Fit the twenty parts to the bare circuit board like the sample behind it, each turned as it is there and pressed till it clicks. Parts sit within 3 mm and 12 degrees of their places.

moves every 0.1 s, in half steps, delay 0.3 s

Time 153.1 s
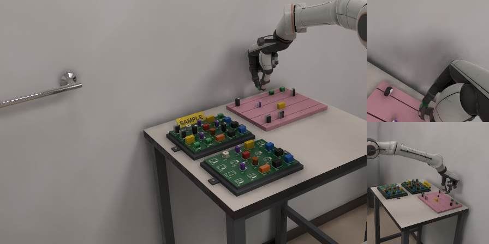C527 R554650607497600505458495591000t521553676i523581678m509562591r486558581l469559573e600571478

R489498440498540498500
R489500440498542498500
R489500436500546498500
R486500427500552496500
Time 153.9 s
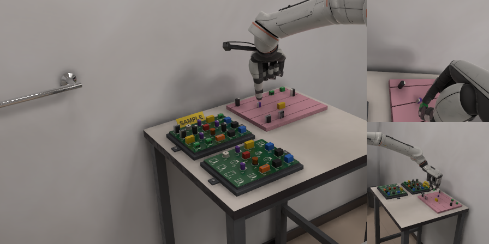C527 R548649580500600506523494597000t521553676i523581678m509563589r486560580l469560572e596558457

R481502405496568496500
R481502405494570498500
R483502405494570498500
R483502403496570498500
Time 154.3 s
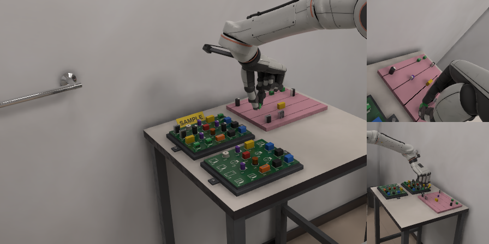C527 R544648560502600507568494573000t521553676i523581678m509563589r486560580l469560572e589558452

R483502403496570498500
R481500405494570498500t503517495m500501500r499501499
R481502405494570498500
R483502403494570500500
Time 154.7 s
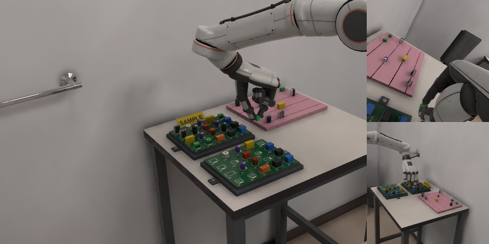C527 R540648540504600505595495529000t521553676i523581678m509563589r486560580l469560572e581561453

R485502403496568500500
R485502403494570500500
R483502403494570500500
R485500405496570500500
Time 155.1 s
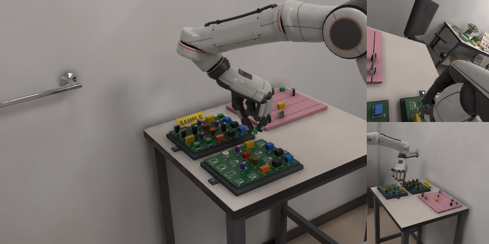C527 R536648520505600502597495478000t522554677i523581678m509564589r485561579l469560572e576565454

R486498407496568500500
R488500414496562502500
R491506428494552502500
R494518450494538502500
